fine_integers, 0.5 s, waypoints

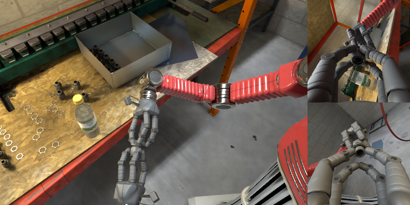R 555 -165 164, 19 95 -23, 60 -30 -74, 18, tips 19 -13 146, 18 20 147, -18 5 146, -18 -5 146. L 576 -127 165, -17 -97 17, -35 -10 -93, 5, tips 19 9 147, 18 -12 147, -18 -15 147, -18 12 147. Camera 532 183 816, -3 -62 -79, -100 7 -1
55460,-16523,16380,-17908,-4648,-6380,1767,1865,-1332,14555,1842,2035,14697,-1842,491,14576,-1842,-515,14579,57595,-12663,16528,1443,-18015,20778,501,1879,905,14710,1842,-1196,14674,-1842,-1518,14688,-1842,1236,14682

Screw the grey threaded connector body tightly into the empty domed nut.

55296,-16371,16825,-18175,-2048,-4035,360,1890,300,13784,1842,-620,13550,-1842,-1891,13177,-1842,1884,13180,57584,-12740,16503,-1313,-19243,22800,0,1794,217,14348,1842,-59,14233,-1842,-364,14229,-1842,138,14245
